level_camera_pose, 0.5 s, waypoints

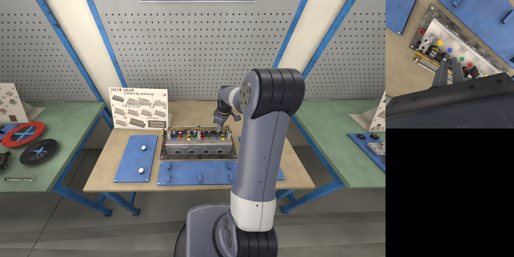R 153 573 517, 0 100 -1, -58 0 -82, 12. Base. Head 0 48. Camera 778, 0 74 67, 100 0 0
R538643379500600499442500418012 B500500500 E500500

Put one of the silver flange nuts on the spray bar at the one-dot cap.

R509643385500600500501500400000
